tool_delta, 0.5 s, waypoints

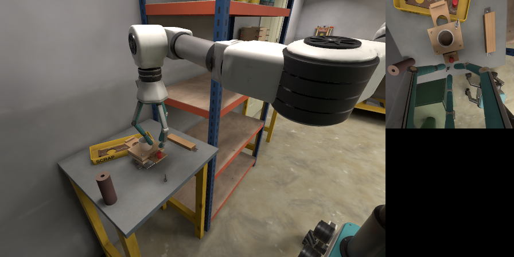R -113 342 487, -1 100 0, 99 1 14, 27, tips 0 -20 200, 17 10 200, -17 10 200. Base. Camera 476, 0 51 86, 100 0 0

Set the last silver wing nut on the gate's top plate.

R455517579499500517500t500500500i501500500m500500500 B500500500
